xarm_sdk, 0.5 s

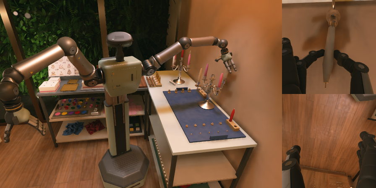R 438 -629 362, 0 0 -100, 0 100 0, 126, tips 0 -75 145, 23 74 147, 0 74 147, -23 74 147. L 307 934 409, 21 37 -91, -90 44 -3, 14, tips 0 17 144, 23 -87 141, 0 -15 145, -23 -78 145. Base. Camera 1221 -413 914, -78 40 -48, 45 89 1
right.set_servo_cartesian([437.9, -629.2, 361.8, 180.0, -0.1, -180.0])
right.set_gripper_position(850)
right.move_thumb(0.0, -75.3, 145.1)
right.move_index(23.0, 73.6, 146.7)
right.move_middle(0.0, 73.6, 146.7)
right.move_ring(-23.0, 73.6, 146.7)
left.set_servo_cartesian([307.1, 934.4, 408.5, -178.3, 25.1, -115.2])
left.set_gripper_position(97)
left.move_thumb(0.0, 17.0, 143.8)
left.move_index(23.0, -87.1, 141.3)
left.move_middle(0.0, -15.0, 145.4)
left.move_ring(-23.0, -78.2, 144.8)
base.move(0.0, 0.0, 0.0)

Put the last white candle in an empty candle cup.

right.set_servo_cartesian([439.4, -630.0, 360.7, 179.9, -0.1, -180.0])
left.set_servo_cartesian([302.9, 937.2, 408.1, -178.6, 25.3, -115.2])
left.set_gripper_position(0)
left.move_thumb(0.0, -3.6, 134.1)
left.move_index(23.0, -88.2, 140.8)
left.move_middle(0.0, 15.2, 128.9)
left.move_ring(-23.0, -78.3, 144.7)
